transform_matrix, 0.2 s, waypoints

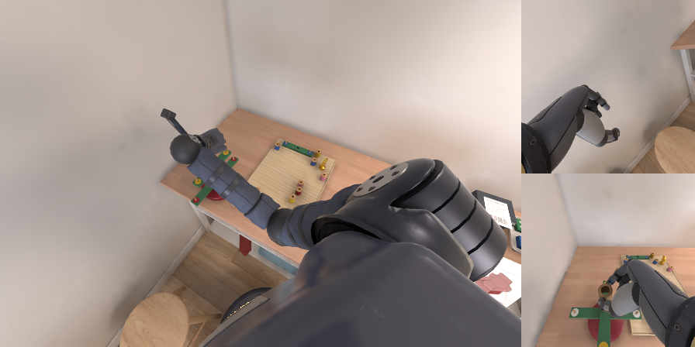R 604 -221 274, 57 3 -82, 6 -100 0, 13, tips 15 26 124, 15 63 125, 7 45 62, -10 42 56, -22 42 51. L 341 405 256, 26 0 -97, -97 0 -26, 26, tips 15 -18 124, 15 -75 126, 7 -44 74, -10 -40 66, -22 -39 60. Base. Head -40 54. Camera 106 -47 781, 45 -38 -81, -64 -77 0
right matrix: 0.816 0.059 0.575 0.604 0.048 -0.998 0.034 -0.221 0.576 0.000 -0.818 0.274; gripper: 0.013; thumb: 0.015 0.026 0.124; index: 0.015 0.063 0.125; middle: 0.007 0.045 0.062; ring: -0.010 0.042 0.056; little: -0.022 0.042 0.051
left matrix: -0.001 -0.965 0.261 0.341 -1.000 -0.001 -0.005 0.405 0.005 -0.261 -0.965 0.256; gripper: 0.026; thumb: 0.015 -0.018 0.124; index: 0.015 -0.075 0.126; middle: 0.007 -0.044 0.074; ring: -0.010 -0.040 0.066; little: -0.022 -0.039 0.060
base: 0.000 0.000 0.000
head: -0.698 0.942

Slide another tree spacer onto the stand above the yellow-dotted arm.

right matrix: 0.816 0.048 0.576 0.606 0.039 -0.999 0.029 -0.221 0.577 -0.002 -0.817 0.252; gripper: 0.000; thumb: 0.017 0.040 0.121; index: 0.017 0.049 0.121; middle: 0.007 0.044 0.064; ring: -0.010 0.041 0.057; little: -0.021 0.041 0.051
left matrix: 0.009 -0.965 0.261 0.341 -1.000 -0.010 -0.003 0.405 0.006 -0.261 -0.965 0.256; thumb: 0.015 -0.019 0.124; index: 0.015 -0.076 0.125; middle: 0.006 -0.044 0.074; little: -0.021 -0.039 0.060
base: 0.000 0.000 -0.001
head: -0.696 0.941
